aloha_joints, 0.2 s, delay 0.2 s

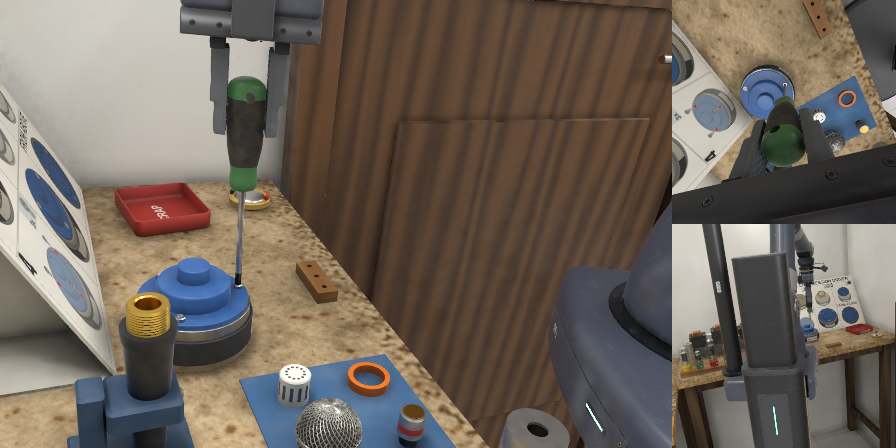R joints 9 26 89 0 65 72, 481 -64 221, 0 0 -100, -99 -17 0, 33. Torso joints 518. Camera 401 496 392, -1 -91 -42, -99 -3 11
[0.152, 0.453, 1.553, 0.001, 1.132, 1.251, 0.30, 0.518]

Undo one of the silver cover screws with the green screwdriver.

[0.148, 0.463, 1.547, 0.001, 1.138, 0.333, 0.21, 0.518]
